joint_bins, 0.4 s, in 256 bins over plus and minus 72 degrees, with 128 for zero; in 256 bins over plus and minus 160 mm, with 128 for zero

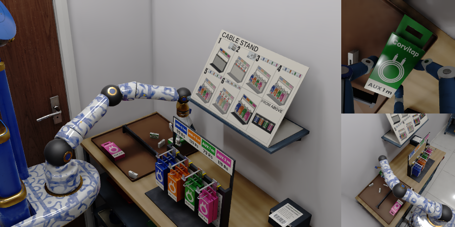R joints -21 66 -62 61 55 80 58, 657 -61 73, 0 0 -100, 2 -100 0, 65, tips 0 -48 147, 31 20 145, -31 20 145. Torso joints 477. Base. Camera -404 -1342 1290, 51 67 -54, 79 -61 0

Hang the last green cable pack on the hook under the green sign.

106 119 108 165 136 119 114 88 128 128 128 128 128 128 128 128 128 128 128 128 128
